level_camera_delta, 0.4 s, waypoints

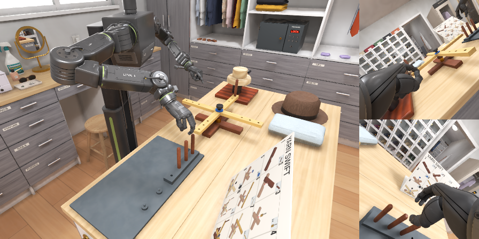R 17 456 646, 13 98 -13, 74 -18 -65, 29, tips 13 18 104, 20 60 105, 6 60 105, -8 34 56, -18 33 50. L 105 518 1233, 22 89 -40, -65 44 62, 0, tips 28 -66 79, 24 -92 102, 4 -33 54, -8 -32 49, -18 -32 46. Base. Camera 629, -1 54 84, 100 1 0

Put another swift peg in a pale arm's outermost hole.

R471524455511506510499t500500500i500500500m500500500r500500499l500500500 L500500500t500500500i500500500m500500500r500500500l500500500 B500500500
